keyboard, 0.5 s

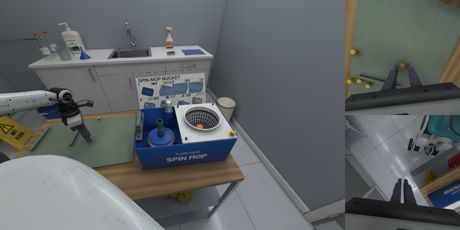R 395 257 -2, -1 100 1, -86 -2 51, 9. L -454 525 436, 0 100 0, 57 0 -82, 32. Base. Head 34 40. Camera 566, 0 65 76, 100 0 0

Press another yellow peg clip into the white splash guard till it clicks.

L> f14
